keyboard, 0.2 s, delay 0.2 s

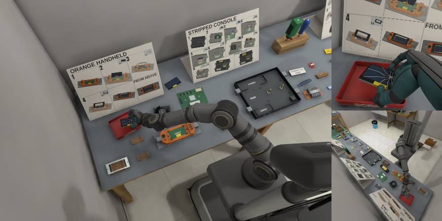R -193 1186 544, -61 77 -18, -22 5 97, 26, tips 14 14 91, 13 67 92, 5 38 53. Base. Camera 1244, -1 89 46, 100 1 0

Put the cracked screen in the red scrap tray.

> a3 f7 w1 x15
